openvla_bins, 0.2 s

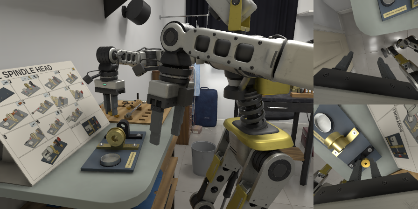R -172 26 867, 2 96 26, -83 -13 54, 23. L 21 67 514, -12 96 24, 60 -12 79, 72. Base. Camera 1229, -2 -97 -26

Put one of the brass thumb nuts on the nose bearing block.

116 136 91 127 73 113 31 128 128 128 128 128 128 167 128 128 128
